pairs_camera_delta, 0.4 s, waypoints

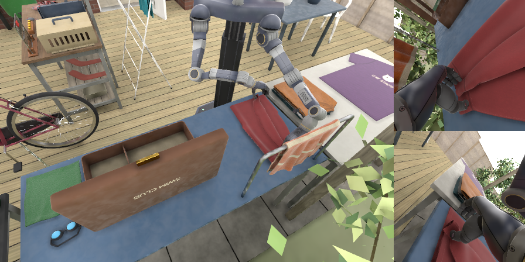R 426 -247 1429, 29 66 70, 87 -48 10, 51, tips 15 14 125, 21 80 125, 4 80 126, -12 80 122, -28 82 109. L 518 95 1177, 7 75 66, 89 -35 30, 53, tips 15 -13 124, 21 -81 125, 4 -80 125, -13 -81 122, -28 -82 110. Base. Camera 1806, 2 -61 -79

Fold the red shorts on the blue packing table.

R: position x=+1 y=-5 z=-9 rotation rx=+0.0 ry=-0.1 rz=+0.0 grip=-17 thumb thumb_x=+0 thumb_y=+11 thumb_z=+0 index index_x=+0 index_y=-10 index_z=+0 middle middle_x=+0 middle_y=-11 middle_z=+0 ring ring_x=+0 ring_y=-11 ring_z=-1 little little_x=+0 little_y=-10 little_z=+0 | L: position x=-1 y=-8 z=-7 grip=-1 thumb thumb_x=+0 thumb_y=+0 thumb_z=+0 index index_x=+0 index_y=+0 index_z=+0 ring ring_x=+0 ring_y=+0 ring_z=+0 little little_x=+0 little_y=+0 little_z=+0 | base forward=+0 left=+0 turn_left=+0.0
